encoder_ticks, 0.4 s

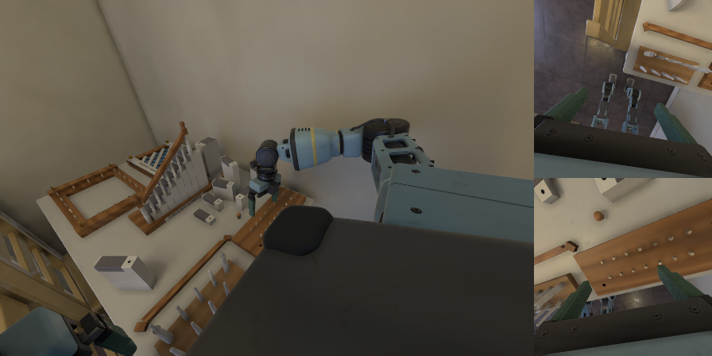R joints 104 83 -95 107 92 -73 32, 408 -449 119, 0 14 -99, -16 -98 -14, 110. L joints 114 20 -72 125 -79 104 -72, 320 47 302, 0 0 -100, 2 -100 0, 110. Torso joints 433. Base. Head -57 38. Camera 147 -72 606, 43 -66 -62, -84 -55 0
3232,2990,963,3266,3098,1220,2417,110,3347,2274,1227,3474,1152,3236,1230,110,433,0,0,2048,1402,2480

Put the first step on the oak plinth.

3328,2947,879,3265,3077,1198,2423,110,3343,2275,1224,3474,1148,3234,1228,110,434,0,0,2048,1402,2480
